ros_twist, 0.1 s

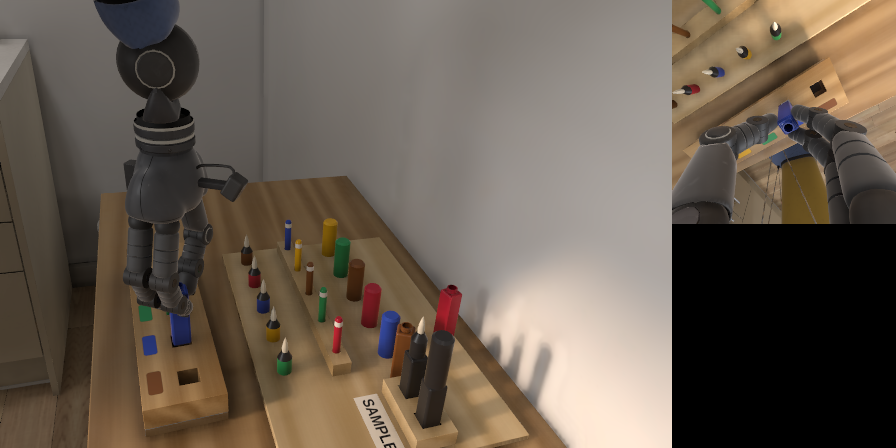R 612 -74 114, 1 -2 -100, -35 -94 1, 13, tips 0 -19 177, 15 18 179, -15 16 177. Camera 718 -651 517, 11 87 -47, 99 -9 6

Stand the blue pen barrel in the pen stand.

twist: {linear: {x: 0.000, y: 0.001, z: -0.077}, angular: {x: 0.00, y: 0.00, z: 0.00}}
gripper: {position: 0.000}
thumb: {thumb_x: 0.000, thumb_y: 0.000, thumb_z: 0.000}
index: {index_x: 0.000, index_y: 0.000, index_z: 0.000}
middle: {middle_x: 0.000, middle_y: 0.000, middle_z: 0.000}
